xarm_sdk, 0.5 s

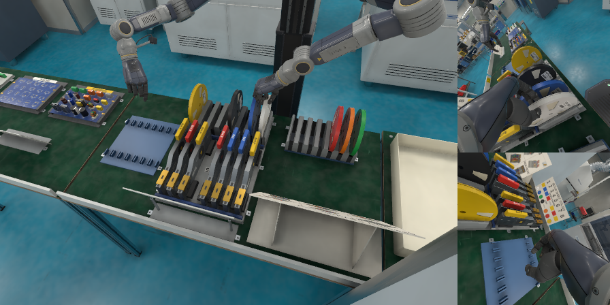R 444 -499 1012, 13 -13 -98, 71 71 0, 16, tips 15 25 124, 15 68 125, 6 43 74, -10 40 66, -21 39 59. L 333 -32 985, 0 0 -100, -1 100 0, 9, tips 16 -34 124, 24 -58 126, 7 -58 125, -10 -43 56, -22 -42 51. Base. Camera 1101 116 1716, -55 -23 -80, -31 95 -7
right.set_servo_cartesian([444.3, -499.0, 1011.6, -180.0, 10.3, 135.1])
right.set_gripper_position(139)
right.move_thumb(14.6, 25.2, 123.9)
right.move_index(15.2, 68.5, 125.3)
right.move_middle(6.2, 43.3, 74.3)
right.move_ring(-10.1, 40.4, 66.0)
right.move_little(-21.2, 39.2, 59.4)
left.set_servo_cartesian([333.4, -32.1, 984.7, 180.0, -0.2, -179.5])
left.set_gripper_position(82)
left.move_thumb(15.5, -33.9, 123.9)
left.move_index(24.0, -58.0, 125.6)
left.move_middle(6.6, -58.4, 124.7)
left.move_ring(-10.1, -43.3, 55.6)
left.move_little(-21.8, -41.6, 50.8)
base.move(0.0, 0.0, 0.0)

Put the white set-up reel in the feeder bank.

right.set_servo_cartesian([444.3, -499.1, 1011.5, -180.0, 10.3, 135.1])
right.set_gripper_position(136)
right.move_thumb(14.7, 25.0, 123.9)
right.move_index(15.1, 67.4, 125.2)
right.move_middle(6.1, 43.5, 74.5)
right.move_ring(-10.1, 40.3, 65.2)
right.move_little(-21.3, 39.3, 59.3)
left.set_servo_cartesian([334.1, -31.4, 998.7, 179.9, -0.2, -179.5])
left.set_gripper_position(165)
left.move_thumb(15.4, -30.2, 124.3)
left.move_index(24.1, -62.3, 125.9)
left.move_middle(6.8, -62.5, 125.0)
left.move_ring(-10.4, -42.7, 55.7)
left.move_little(-21.1, -40.7, 51.7)
base.move(-0.1, 0.0, 0.0)
